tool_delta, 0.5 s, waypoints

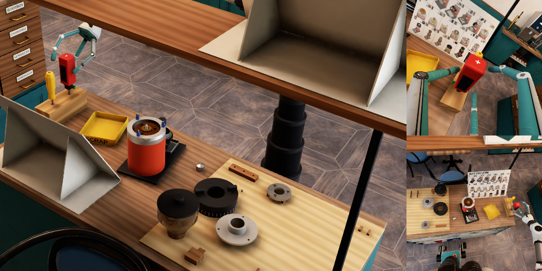R -433 976 1738, -44 50 -74, -86 0 51, 82, tips 0 -48 199, 41 23 200, -41 24 200. Base. Camera 1991, 4 58 81, 100 -6 0

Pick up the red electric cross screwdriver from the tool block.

R499497501500500500487t500508500i492496500m507495500 B500500500
